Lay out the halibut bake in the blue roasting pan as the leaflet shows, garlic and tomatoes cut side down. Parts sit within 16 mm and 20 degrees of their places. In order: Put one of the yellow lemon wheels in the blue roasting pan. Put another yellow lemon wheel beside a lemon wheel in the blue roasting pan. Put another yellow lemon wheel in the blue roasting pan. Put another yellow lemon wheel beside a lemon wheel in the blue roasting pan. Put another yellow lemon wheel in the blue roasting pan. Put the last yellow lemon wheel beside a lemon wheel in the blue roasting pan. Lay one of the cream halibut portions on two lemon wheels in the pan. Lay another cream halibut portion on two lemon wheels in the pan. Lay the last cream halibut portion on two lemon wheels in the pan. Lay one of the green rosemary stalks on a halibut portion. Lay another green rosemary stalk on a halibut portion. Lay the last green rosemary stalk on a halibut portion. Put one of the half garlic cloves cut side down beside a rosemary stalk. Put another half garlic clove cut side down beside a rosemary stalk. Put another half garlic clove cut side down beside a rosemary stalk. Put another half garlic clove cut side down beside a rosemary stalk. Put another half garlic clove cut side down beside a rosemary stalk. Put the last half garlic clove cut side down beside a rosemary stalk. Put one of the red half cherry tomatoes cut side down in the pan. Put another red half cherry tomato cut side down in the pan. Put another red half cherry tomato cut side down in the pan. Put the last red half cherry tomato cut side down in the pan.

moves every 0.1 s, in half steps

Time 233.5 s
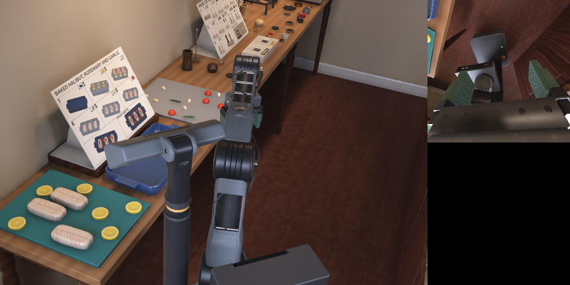C534 R533700576500600500593500537094e523673495

hold
hold
R500502500e499492497
Re500484496
Re499476493
Re499472493
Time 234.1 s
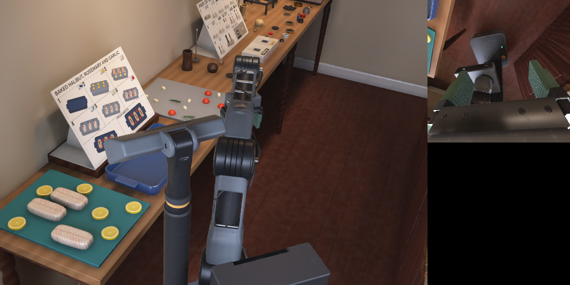C534 R533700576500600500593500537094e523670494

Re499466493
Re499460493
Re499458493
Re499456493
Re500456496
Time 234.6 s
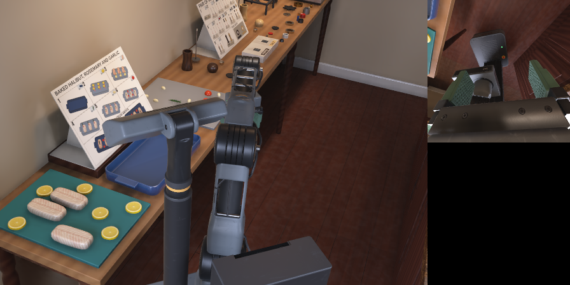C534 R533700576500600500593500537094e523660492

Re500456496
Re499458497
Re499460497
Re500464500
Re500470500
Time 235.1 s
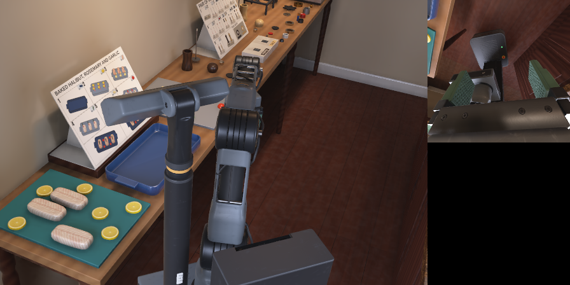C534 R533700576500600500593500537094e523649492

R500498500e500476500
Re500482500
hold
hold
hold
hold
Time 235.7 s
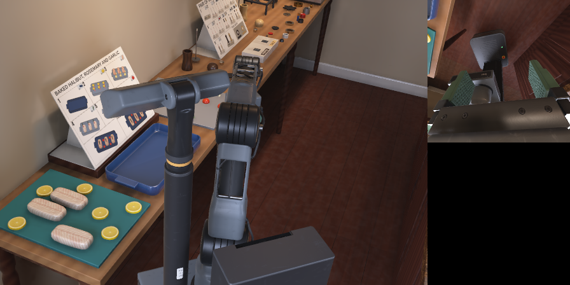C534 R533700576500600500593500537094e523646492

R479512483500494500474
R456528467500488500500
R436540453500482500500
R428546447500480500500
R422552441500478500500
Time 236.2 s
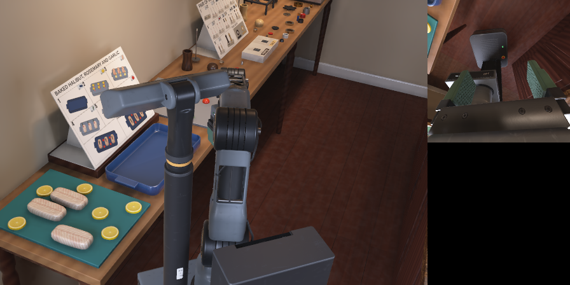C534 R521708567500600500588500547084e521644484

R420552440500478500500
R419552442499478502500
R421552443499478502500
R422552441499478502500
R422550441499478502500
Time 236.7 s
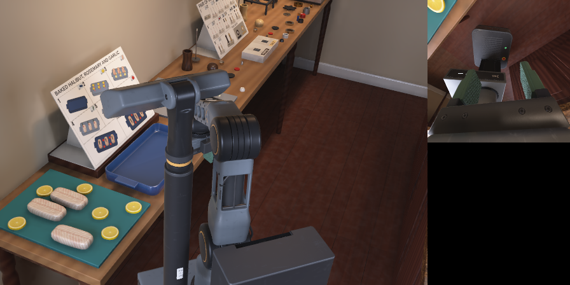C534 R500722553500600500577499564068e521644475

R430546448499482502500
R441538457500484500500
R463522475
R487508491499496502500
hold
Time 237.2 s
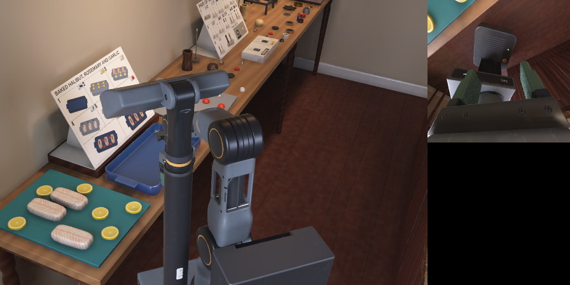C534 R487730544500600501569499572068e521644475

hold
hold
hold
B501500496
B505500485
B510500468
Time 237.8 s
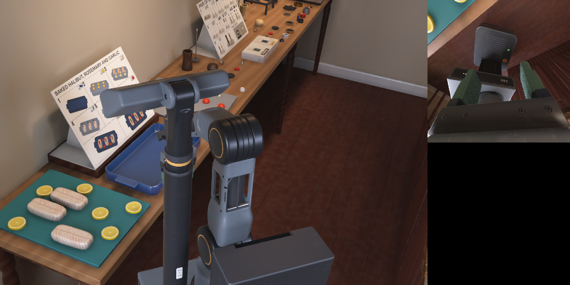C534 R488730545500600500570500571068e521644476

R501500503 B515499451
B518499438
R502500501 B521499431
B522498428
B522498429
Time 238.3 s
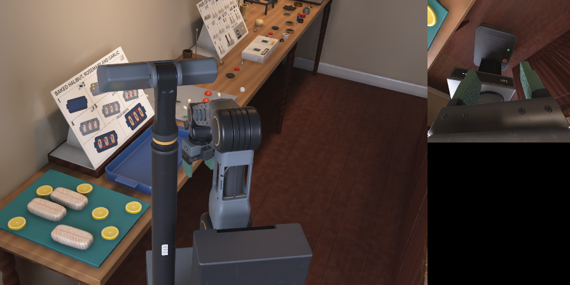C534 R505730560500600500584500554068e522644486

R502500501 B520499435
B517499448
B513499460
R498500499 B508500475
B503500493
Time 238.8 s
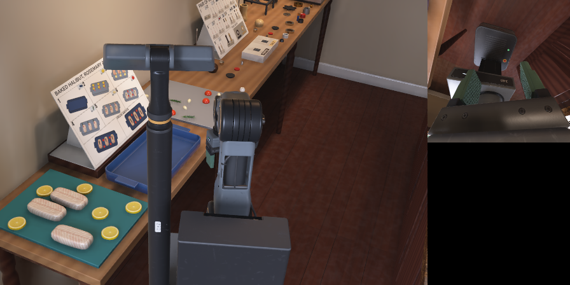C534 R521730571500600500592500538068e524644494

B501500509
B502500522
R497500501 B504500534
B506500545
B507500556
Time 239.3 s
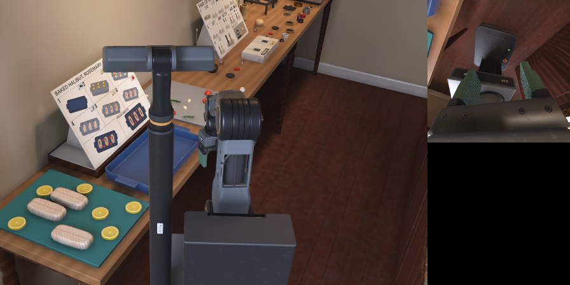C534 R513730571500600500589500546068e523644495

B508500565
B509500572
B510500577
B510501581
R498500499 B511501582
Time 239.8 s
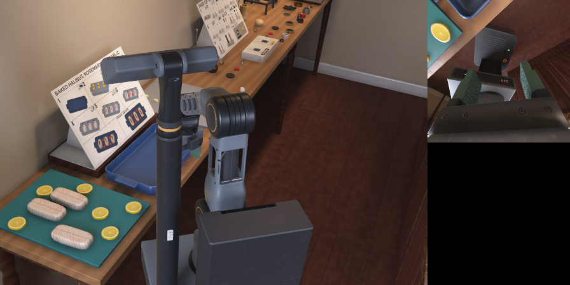C534 R489730570500600500574500567068e518644499

B511501582
B510501579
B509501574
B509500567
B508500559
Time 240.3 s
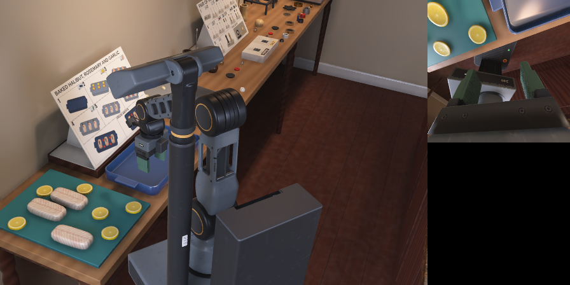C534 R465730562500600500553500585068e512644502

R502500501 B507500550
B505500539
B503500526
B502500513
R501498503
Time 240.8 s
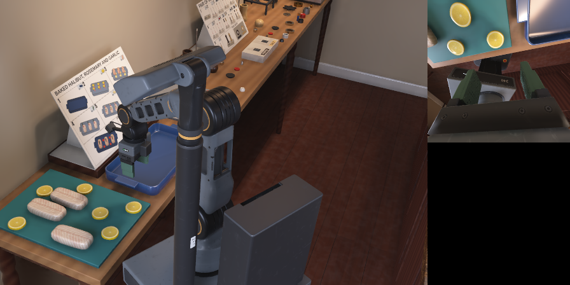C534 R455730556500600500542500591068e509644503

R501500503
hold
hold
hold
R491516496
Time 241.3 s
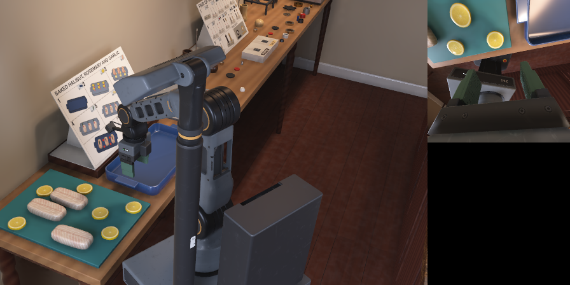C534 R455730557500600500542500591068e509644503

R484538492
R486566493
R495584497
R501594498
R501594498500498500500
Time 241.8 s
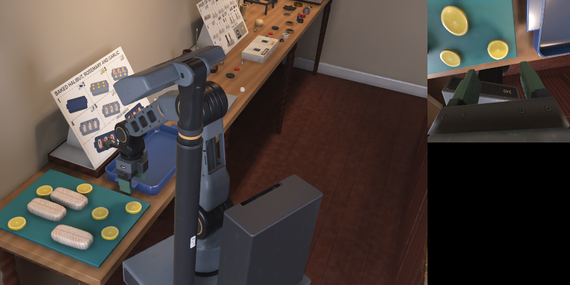C534 R452747556500600500542500591068e501645511

R499580497
R500560500
R500532500
hold
hold
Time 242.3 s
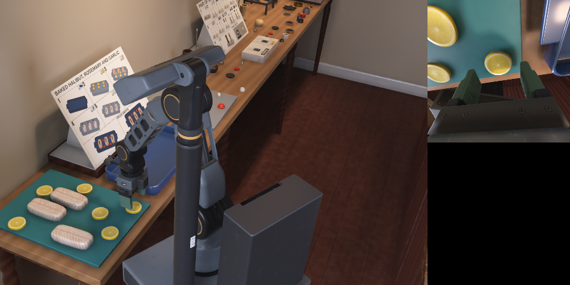C534 R452761556500600500541500591068e493647518

R500500500
R500504500
R500522500
R500540500
R500540500
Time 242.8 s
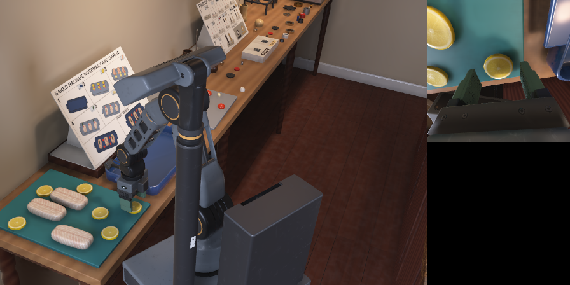C534 R452765556500600500541500591068e490648520

R501528498
R501514498
R500506500
hold
R502500501500500500477
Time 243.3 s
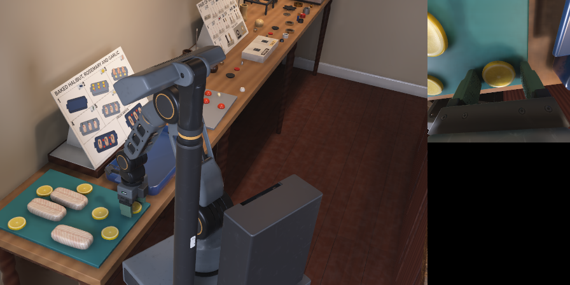C534 R452769555500600500541500591068e488649523

hold
hold
hold
hold
hold
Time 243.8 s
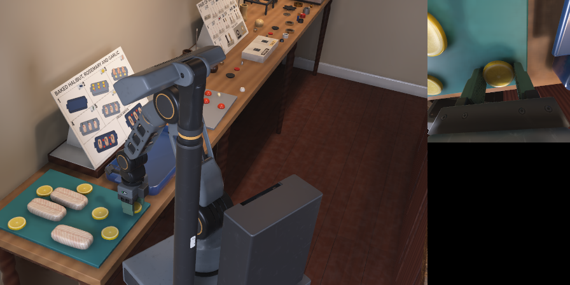C534 R452769556500600500541500591049e488649523

hold
hold
R500470500500500500494
R499442506
R504428533
R509436563
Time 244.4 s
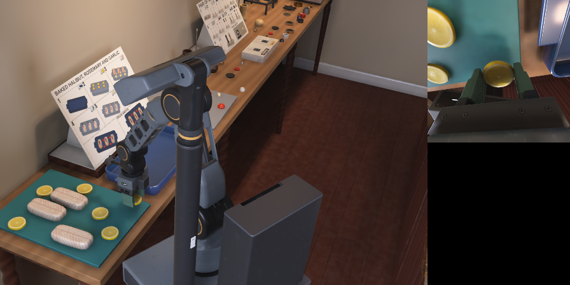C534 R453759558500600500541500591049e493647518

R511456590
R512474602
R513490609
R514496612
R516500613
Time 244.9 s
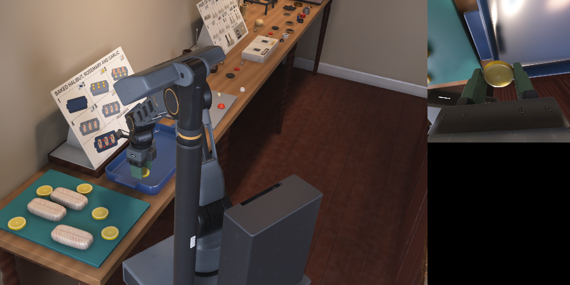C534 R456752584500600499541501591048e493650528

R516502613
R514502612
R514502612
R514502612
R514502612
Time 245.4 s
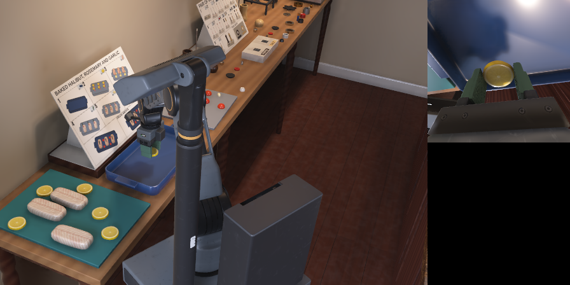C534 R461752613500600499541501591048e490659546

R514504612
R514504612
R514510612
R513518609
R511540599
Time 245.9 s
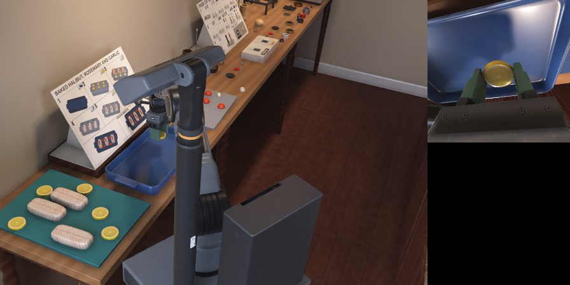C534 R465754641500600499541501591048e489678564

R509558585
R506570552
R501566521
R498550504
R498532499500500500514
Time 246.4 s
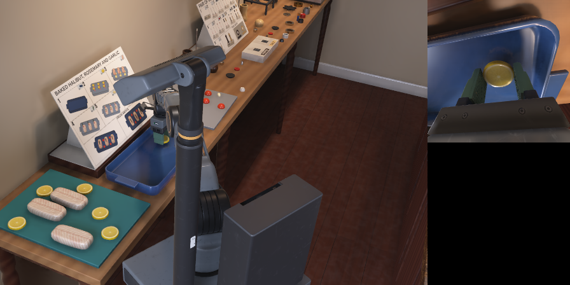C534 R467768653500600500541500591048e489696574

R500516500
hold
hold
hold
hold
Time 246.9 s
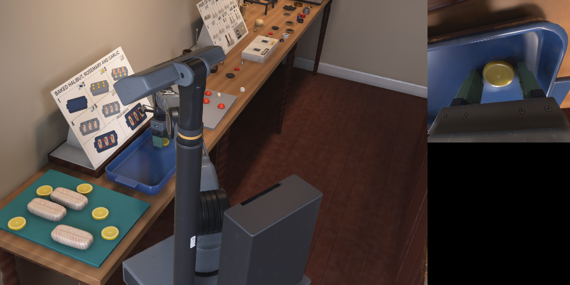C534 R467771653500600500541500591062e489697574

hold
hold
R500472500
R497444496500502500506
R488424479500512500500
R477428453500524500500
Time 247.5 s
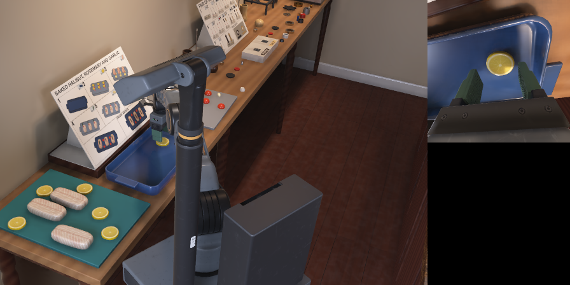C534 R466761651500600500544500590062e489692572

R464444429500532500500
R454466413500536500500
R450484406500536500500
R449492404500536500500
R449498404498536499500
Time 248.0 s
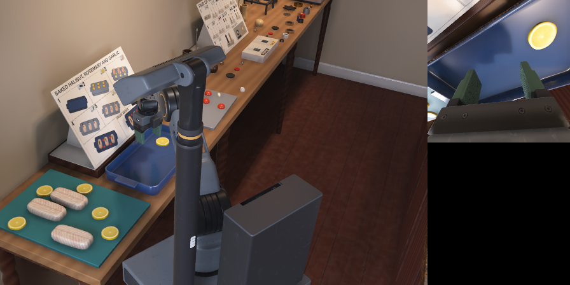C534 R454753630500600501569500572068e485671557

R449500404498536499500
R449500405500536500500
R449500405499536502500
R445500408497536501500
R441500411498536499500
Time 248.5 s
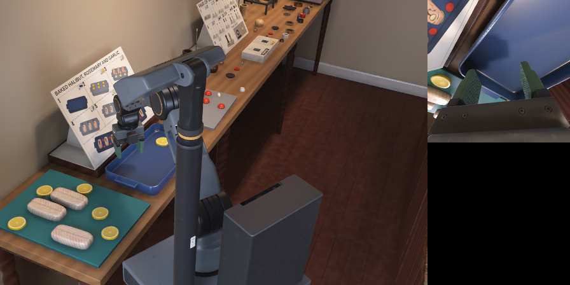C534 R440753605500600500589500545068e481661544

R436500413500536500500
R433500414500538500500
R427500422499538502500
R420502427499536502500
R415508433500536500500
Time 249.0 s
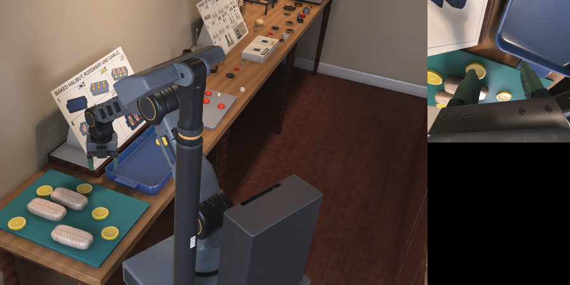C534 R422753584500600501599500514068e475659534

R418516440498534499500
R442532460499526502500
R469544480499518502500
R492534494
hold
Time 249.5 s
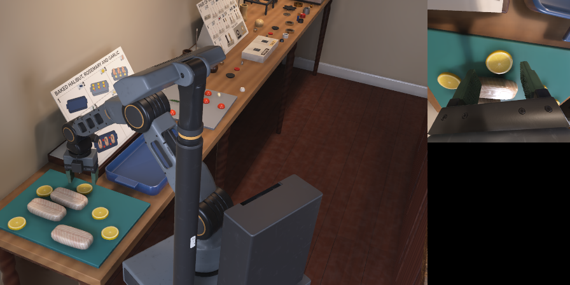C534 R409760575500600500600500493068e466664533

R500500500
hold
R499504502500502500500
R502522501
R504540500500500500500
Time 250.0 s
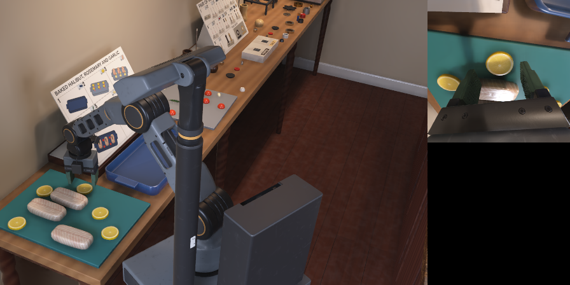C534 R409762575500600500600500492068e466665534

R503544499
R501532498
R500516500
hold
hold
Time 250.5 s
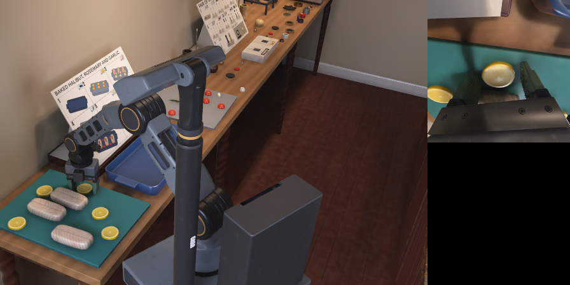C534 R409769575500600500600500493068e463667535

R500498500500500500477
hold
hold
hold
hold
hold
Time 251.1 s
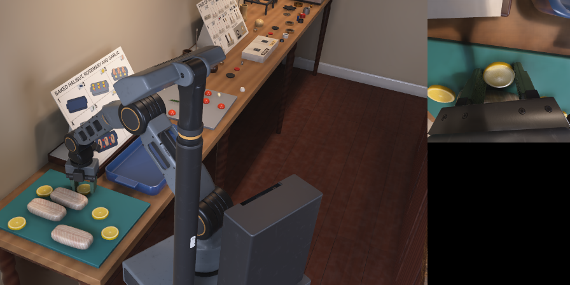C534 R409769575500600500600500493049e464667535

hold
hold
R500472500500500500495
R504442504500498500500
R523428525500484500500
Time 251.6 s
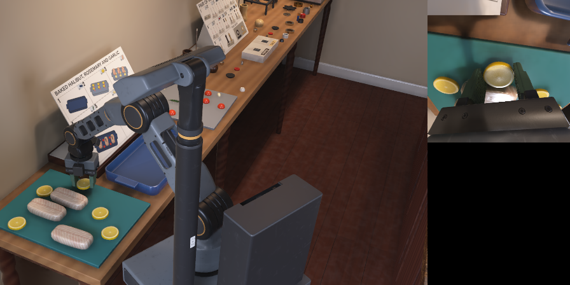C534 R410761576500600500600500494048e466665534

R548434548500468500500
R567454569500458500500
R575474577500454500500
R578492581501454498500
R580498582501454498500
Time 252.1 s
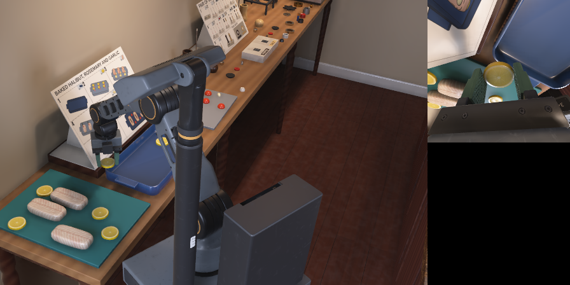C534 R428753594500600500595500532048e476660538

R581500580500454500500
R579500579500454500500
R578500581501454498500
R578500581501454498500
R580502582500454500500
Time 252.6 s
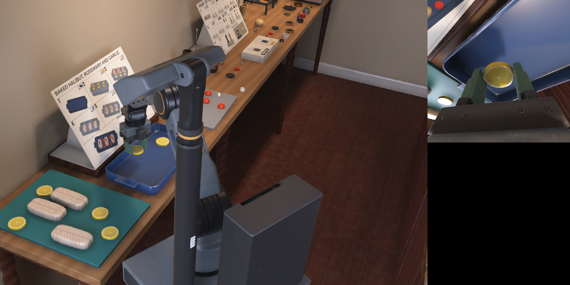C534 R449753615500600500573500568048e484663547

R580502582500454500500
R580500582501454498500
R579500579501454498500
R579506579502464501500
R577516578502478501500
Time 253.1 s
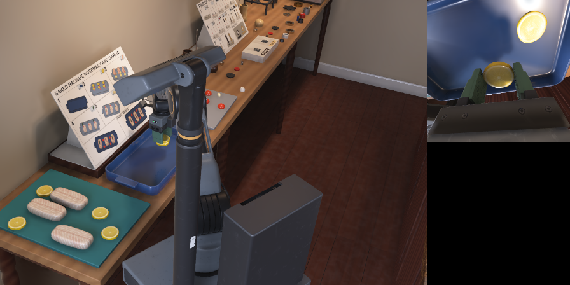C534 R471754635500600500544500590048e492670559

R573534574500490500500
R560554563501496498500
R536566540
R514566516
R501550503
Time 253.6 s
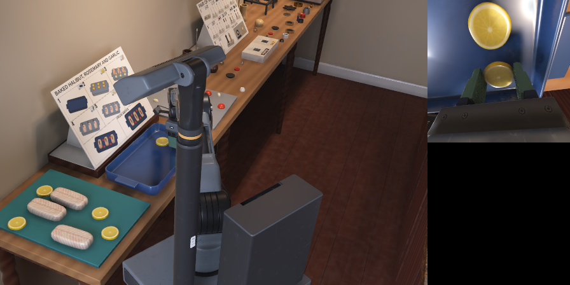C534 R482768646500600500541500591048e496683570

R498532499500500500514
R498514499
hold
hold
hold
